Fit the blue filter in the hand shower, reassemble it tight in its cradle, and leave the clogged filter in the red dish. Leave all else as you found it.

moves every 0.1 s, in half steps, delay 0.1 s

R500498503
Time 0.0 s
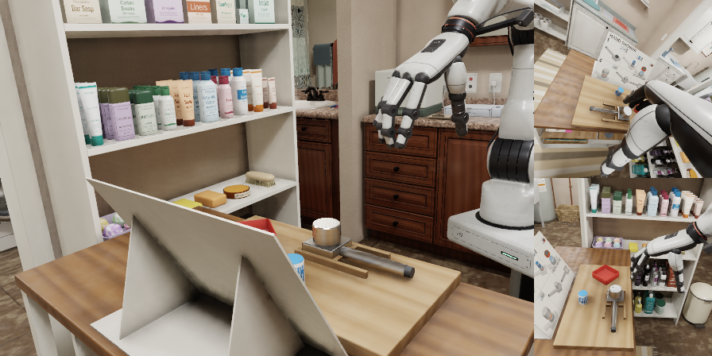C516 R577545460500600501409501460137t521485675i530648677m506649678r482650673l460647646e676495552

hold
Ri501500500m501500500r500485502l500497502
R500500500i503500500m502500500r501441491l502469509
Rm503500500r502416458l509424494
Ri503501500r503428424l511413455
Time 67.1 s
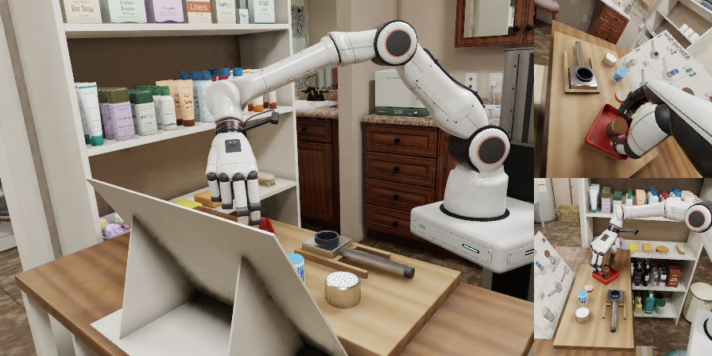C516 R482590478500600500511500401054t521528677i534604678m509604678r486558587l469557578e572502515

R499494496t500499500i500501500m500501500r500500503l500500502
R499478496i500501500r500500503l501500502
R504462486m500501500l501500502
R514456464r500499502l501500502
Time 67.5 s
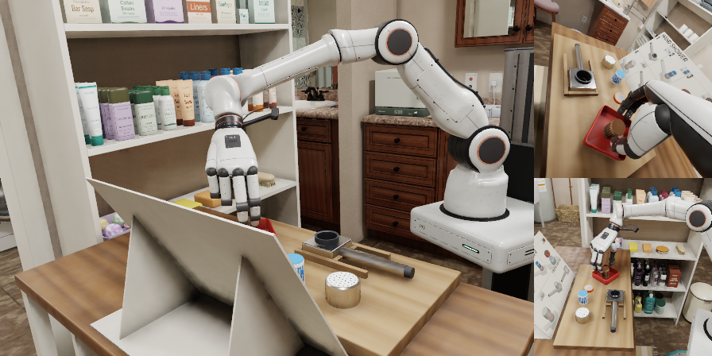C516 R482586478500600500511500401056t521528677i534605678m509605678r486558592l469557582e573501515

R525464438l500499502
R534482420
R537498415l500499501
R539504410
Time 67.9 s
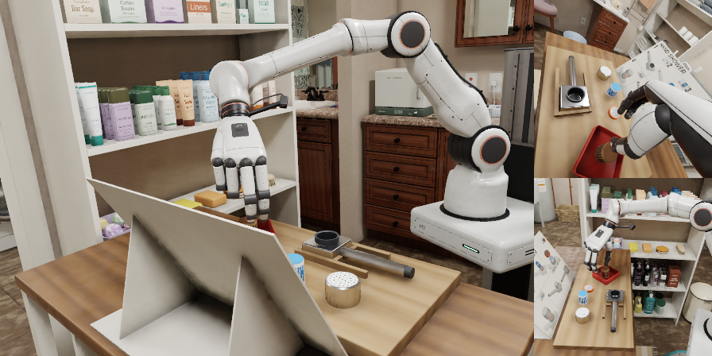C516 R489580464500600501511501401057t521528677i534605678m509605678r486557593l469556584e578498511

R539504410
R537502412
R537502412
R535502416
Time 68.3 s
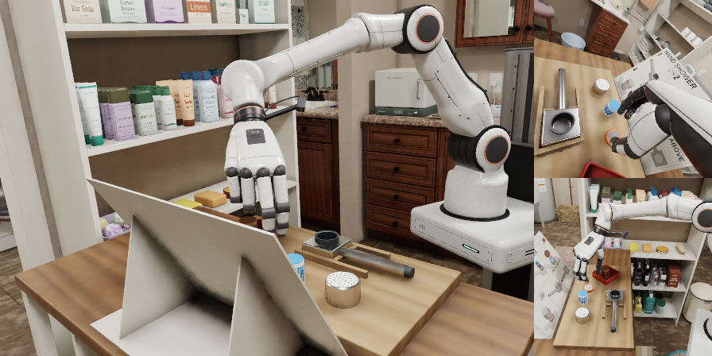C516 R497580445500600501511501401057t521528677i534605678m509605678r486557593l469555584e582495505

R530504428
R524504442
R515504463
R504502483
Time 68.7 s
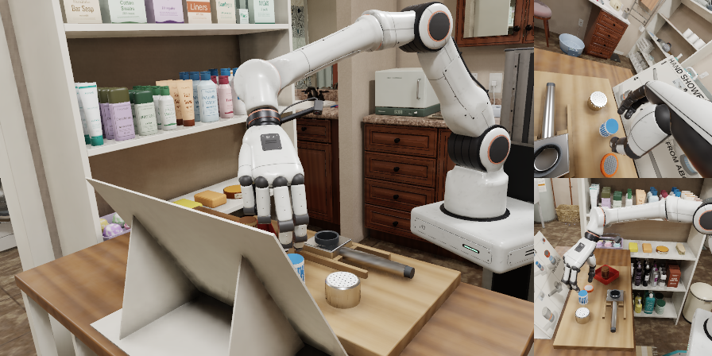C516 R503580430500600501511501401057t521528677i534605678m509605678r486557593l469555584e585495500

hold
hold
hold
R502530496t500503500i500499500m500499500
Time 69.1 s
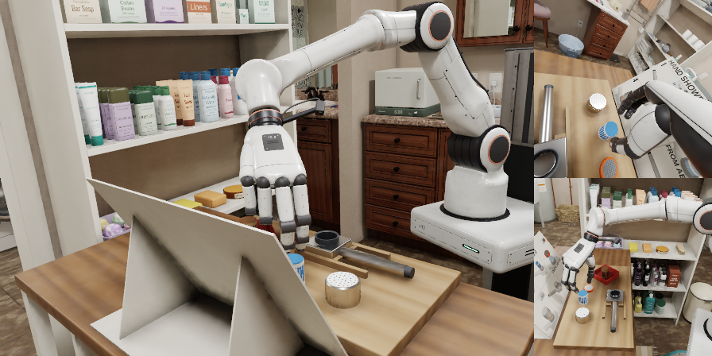C516 R504580429500600501511501401057t521528677i534605678m509605678r486557593l469555584e586495499

R503556495t501507499i500497500m500497499r500500498l501500498
R502560496t500502500i500499500m500499500r500500501l501500500
R497546497t500505499i500497499m500497499r500500499l501500499
R499526498t500498500i500499500m500500501r500500501l500500501
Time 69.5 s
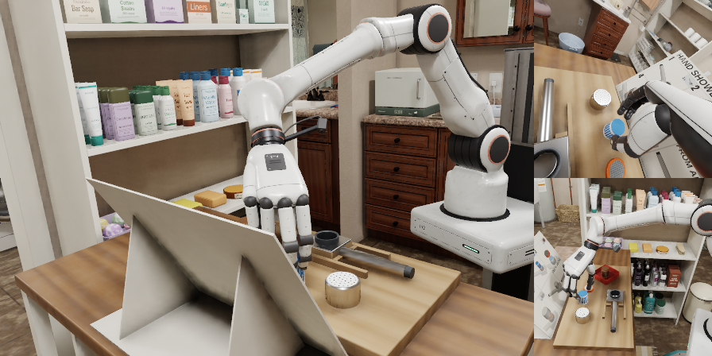C516 R504589429500600501511501401051t522532676i534603678m509603678r486557593l470555584e584496499

Ri500500501
Ri500501501
Rt500501501i500498500m500497500
Rt500504500i500493499m500494499
